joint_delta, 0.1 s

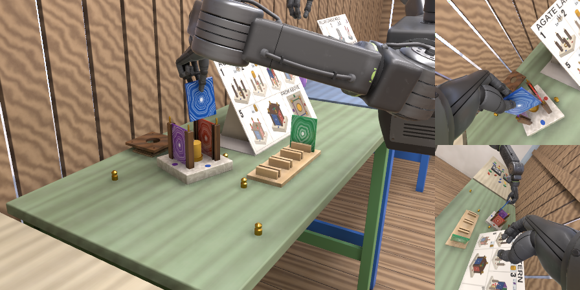R joints 164 69 -138 97 138 -81 -38, 422 -319 383, 0 0 -100, 45 89 0, 21, tips 12 23 104, 20 56 105, 6 56 105, -8 33 55, -18 33 50. L joints 110 33 -101 98 83 -57 50, 564 36 238, -4 -9 -99, -92 40 0, 1, tips 12 -31 105, 20 -43 106, 5 -46 105, -9 -35 48, -18 -35 44. Torso joints 732. Base. Camera 30 973 502, 43 -83 -36, -89 -46 -1

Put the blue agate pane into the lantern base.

R500499501499501499500501t500500500r500500500l500500500 L513483468511461491590499t503489497i499502499m500503499r500500500l500500500 T499
